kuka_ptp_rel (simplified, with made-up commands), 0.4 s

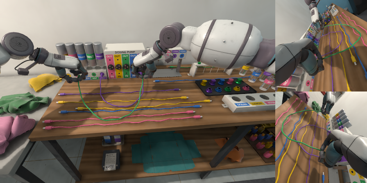R joints 126 44 -87 97 91 -55 -22, 821 -83 898, 20 -8 -98, 32 95 -1, 0, tips 24 48 134, 27 67 136, 9 54 89. L joints 117 60 -77 96 109 -51 -48, 818 244 900, 27 -10 -96, -28 94 -18, 0, tips 24 -48 134, 27 -67 136, 9 -55 89. Torso joints 286. Base. Head -5 38. Camera 262 -7 1248, 78 -6 -62, -8 -100 0

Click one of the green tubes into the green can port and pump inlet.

R: PTP_REL {A1 -5.65, A2 -7.95, A3 4.53, A4 -12.03, A5 9.45, A6 2.44, A7 -19.95}
L: PTP_REL {A1 -3.40, A2 -7.85, A3 3.48, A4 -13.10, A5 8.72, A6 -6.08, A7 -18.33}
